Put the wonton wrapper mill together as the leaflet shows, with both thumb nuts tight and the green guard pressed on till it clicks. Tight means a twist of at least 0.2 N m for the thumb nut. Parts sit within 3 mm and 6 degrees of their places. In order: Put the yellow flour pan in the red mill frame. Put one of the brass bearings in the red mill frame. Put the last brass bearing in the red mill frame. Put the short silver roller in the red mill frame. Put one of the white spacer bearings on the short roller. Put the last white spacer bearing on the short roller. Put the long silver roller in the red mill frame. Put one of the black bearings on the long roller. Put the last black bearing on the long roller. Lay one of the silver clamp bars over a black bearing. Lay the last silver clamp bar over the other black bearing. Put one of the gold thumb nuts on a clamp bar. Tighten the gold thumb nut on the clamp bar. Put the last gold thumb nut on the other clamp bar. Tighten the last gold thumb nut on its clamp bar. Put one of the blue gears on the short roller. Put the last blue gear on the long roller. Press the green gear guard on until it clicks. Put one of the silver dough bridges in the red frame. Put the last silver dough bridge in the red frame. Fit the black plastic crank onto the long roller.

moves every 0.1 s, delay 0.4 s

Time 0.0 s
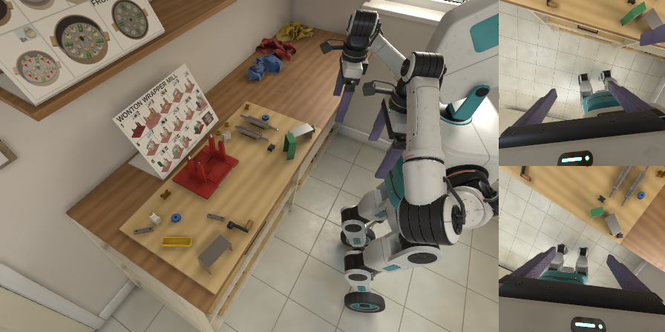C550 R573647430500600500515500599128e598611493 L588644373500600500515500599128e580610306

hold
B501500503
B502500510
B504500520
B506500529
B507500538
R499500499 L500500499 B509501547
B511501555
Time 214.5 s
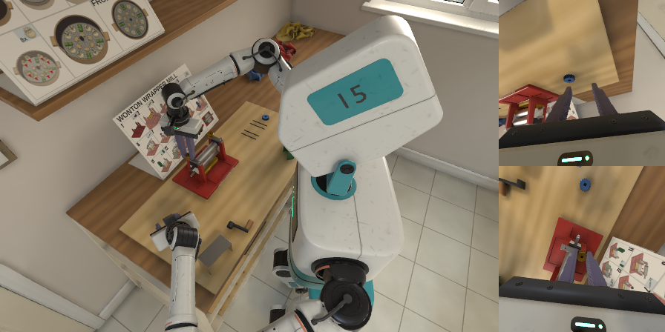C550 R444693416500600500412500548022e512610445 L431710358457570556420500440050e476655247

hold
R500500499500500500514
R500500499500500500509
hold
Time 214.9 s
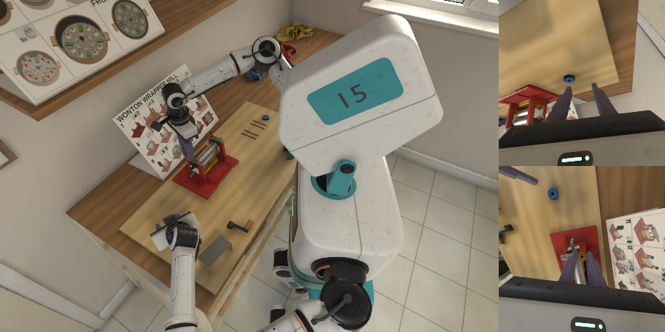C550 R444693416500600500436500577022e512608443 L431710358457570556420500440050e476655247

R500500500500499500500
hold
hold
R500500501500499500500
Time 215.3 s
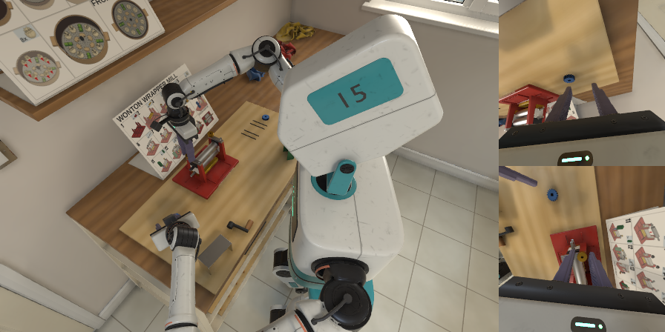C550 R444693415500600500436500577036e512608443 L431710358457570556420500440050e476655247

R500500500500488500500e499506504
R500500500500474500500
R500501500500462500500
R500501500500453500500
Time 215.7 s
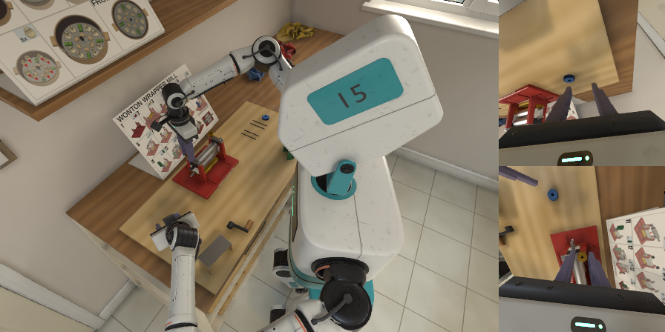C550 R444693416500600500436500577031e512608443 L431710358457570556420500440050e476655247

R500500500500449500500e499511507
R500500501500449500500
R500500501500449500500
R500500500500448500500e499509505
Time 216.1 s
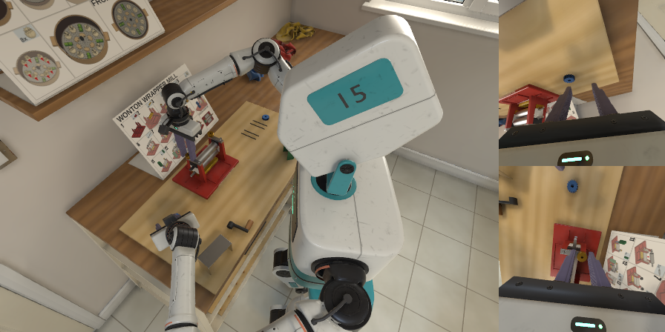C550 R444693416500600500405500531031e512611446 L431710358457570556420500440050e476655247

R500500499500448501500
R500500500500449500500
R500500500500449500500e499508504
R500500500500448500500
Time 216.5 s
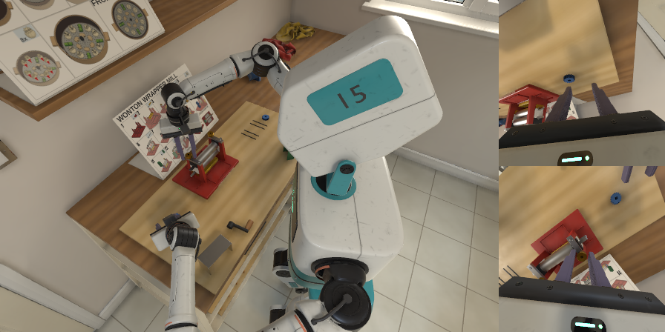C550 R444693416500600500407500463031e512614448 L431710358457570556420500440050e476655247

R500500501500448500500
R500500499500448500500e499508504
R500501499500449500500e500503502
R500501500499449500500
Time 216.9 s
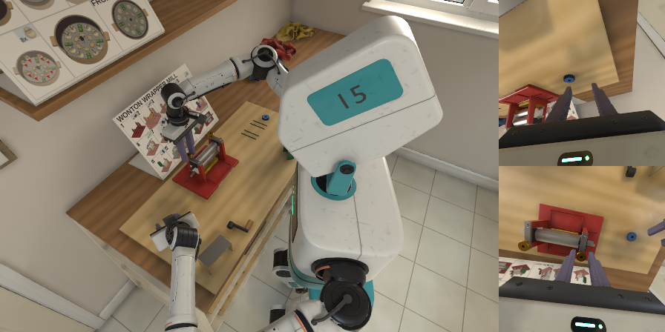C550 R444693416500600500461500408031e511618449 L431710358457570556420500440050e476655247

R500499500499448500500
R500500501500448500500
R500500500500449501500e501497499
R500500500500449500500
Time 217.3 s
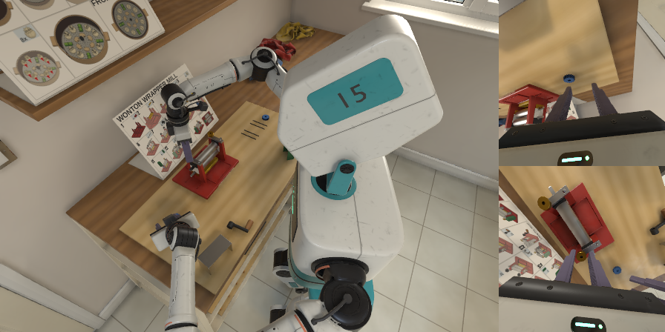C550 R444693416500600500548500412031e511620450 L431710358457570556420500440050e476655247

R500499500500448500500
R500500500500448500500e500499500
R500500500500448500500
R500500499500448500500
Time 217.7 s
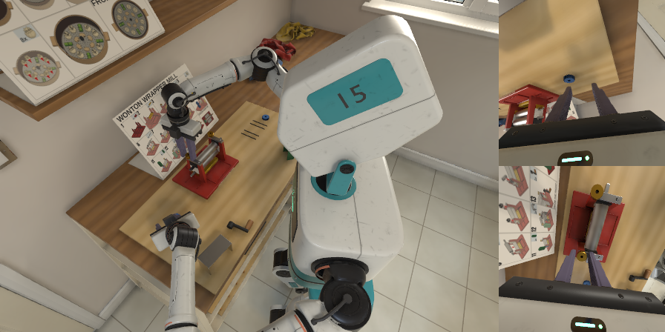C550 R444693416500600500596500473031e511620450 L431710358457570556420500440050e476655247

R500501500500449500500e500499499
R500500500500449500500
R500499500500448500500
R500500501500449500500
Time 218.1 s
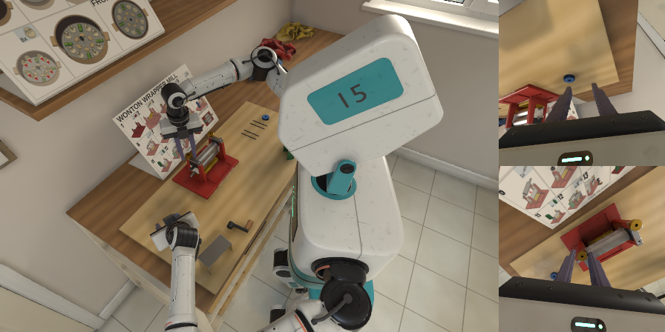C550 R444693416500600500591500542031e511620451 L431710358457570556420500440050e476655247

R500500500500455500500
R500500500500463500500
R500501500500475500500e499506502
R500500500500487500500
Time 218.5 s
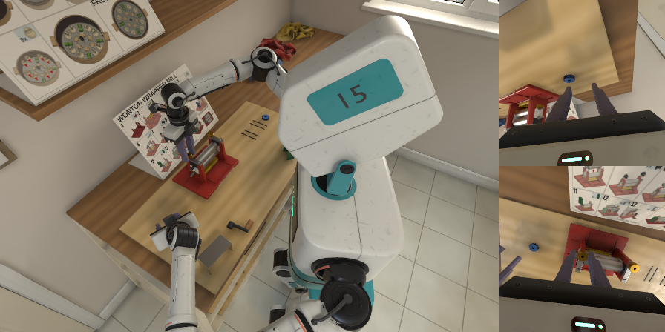C550 R444693416500600500524500597031e511621451 L431710358457570556420500440050e476655247

R500500500500495500500
hold
hold
R500500500500500500484
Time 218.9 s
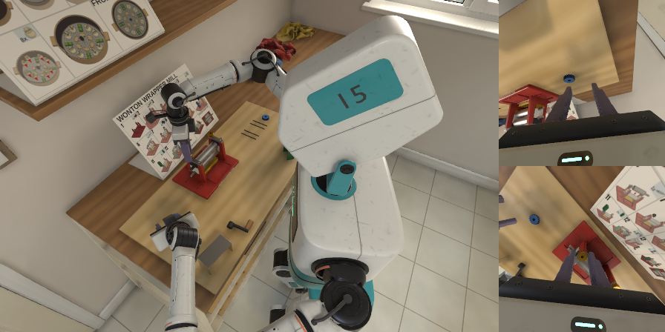C550 R444693416500600500484501599031e510622451 L431710358457570556420500440050e476655247

hold
hold
hold
hold
hold
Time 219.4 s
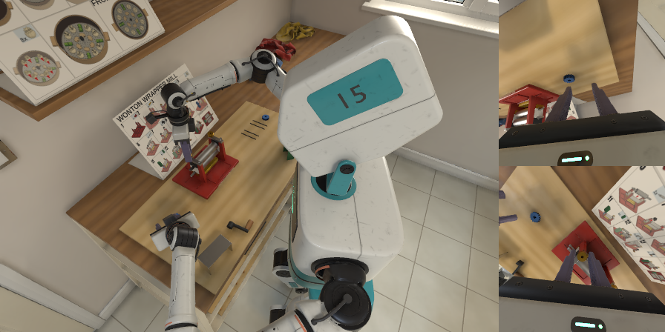C550 R444693416500600500483500599031e510622451 L431710358457570556420500440050e476655247

R500500499500505500500
R500500499500519500500
R500500499500533500500
R500500499500543500500e501496499
R500500499500550500500
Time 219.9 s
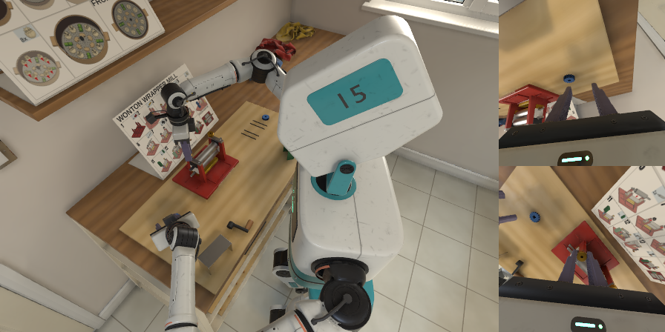C550 R444693416500600500486500599024e510622451 L431710358457570556420500440050e476655247

R500500499500552500500
R500500499500552500500e501494497
R500500499500552500500
R500500499500552500500
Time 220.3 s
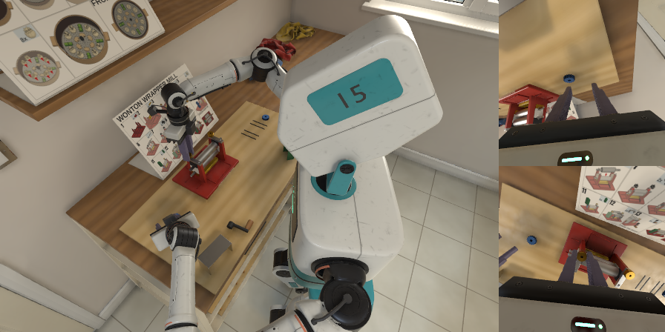C550 R444693416500600500547500588024e511620451 L431710358457570556420500440050e476655247

R500500499500552500500e500494497
R500500499499552500500
R500500499499552500500
R500500499500553500500
